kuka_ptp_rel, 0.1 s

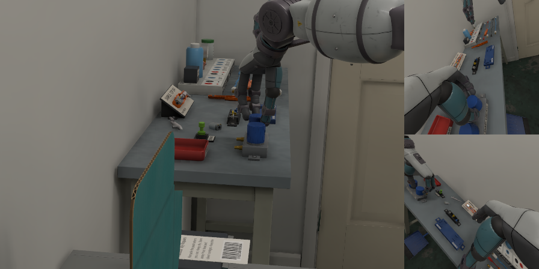R joints 112 69 -45 134 -105 98 -123, 593 -278 201, 0 0 -100, 100 0 0, 119, tips 21 -14 152, 30 130 154, 6 130 155. L joints 137 42 -98 100 110 -53 -21, 751 34 73, 1 0 -100, -27 96 0, 38, tips 21 -28 153, 33 -87 155, 9 -87 155. Torso joints 284. Base. Camera 1140 1418 418, -18 -95 -27, -98 18 3

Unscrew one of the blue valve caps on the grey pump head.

R: PTP_REL {A1 0.32, A2 -0.17, A3 0.10, A4 -0.11, A5 0.16, A6 0.28, A7 -0.01}
L: PTP_REL {A1 -1.39, A2 -1.63, A3 2.13, A4 -3.30, A5 3.95, A6 -5.39, A7 -10.35}
L: GRIP(38.3)
SET_torso({t1 -2.2})
